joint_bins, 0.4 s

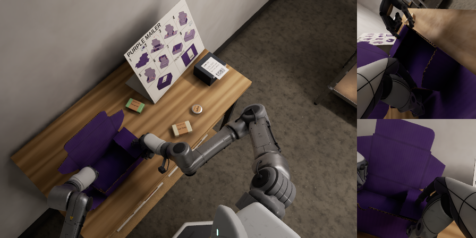R joints 33 52 -68 129 -10 -68 103, 563 -114 76, 34 33 -88, 94 -9 33, 30, tips 14 22 135, 18 90 137, 7 47 77, -11 43 68. L joints 43 43 -49 107 65 -57 -38, 647 107 36, 36 0 -93, 0 100 0, 0, tips 18 -42 122, 20 -55 123, 7 -50 67, -11 -47 60. Torso joints 784. Base. Camera 170 115 1303, 27 -33 -90, -74 -67 2

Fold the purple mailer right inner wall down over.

129 127 129 124 129 131 128 25 129 125 128 128 131 128 128 128 125 128 129 125 128 128 128 127 128 128 128 1 128 128 128 128 128 128 128 128 128 128 128 128 128 128 128 128
